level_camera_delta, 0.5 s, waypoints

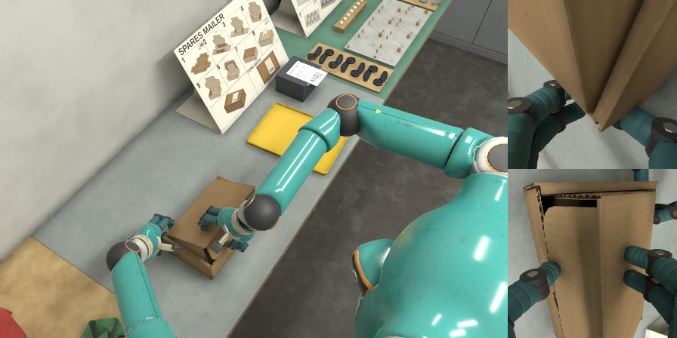R -92 969 551, -44 85 28, -71 -52 48, 54, tips 0 -37 145, 12 35 146, -12 35 146. L -236 1036 597, 18 70 69, -18 71 -68, 8, tips 0 13 146, 12 -12 146, -12 -12 146. Base. Camera 1881, 0 79 61, 100 1 0

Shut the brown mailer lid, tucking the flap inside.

R508515495476500462490t500506499i500495500m500495500 L500501501500500500499t500499499i500500500m500500500 B500500500
